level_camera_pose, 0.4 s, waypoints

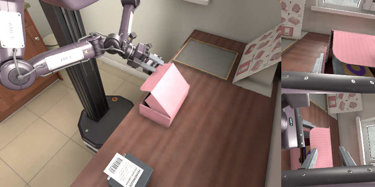R 67 485 560, 87 49 -9, 45 -85 -28, 56. L 136 572 605, 85 20 -49, -50 -4 -87, 22. Base. Camera 679, -1 77 64, 100 1 0
R517621390587549491545415472056 L534643401585520451450496413022 B500500500

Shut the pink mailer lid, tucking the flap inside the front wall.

L527641408585520451451496413062
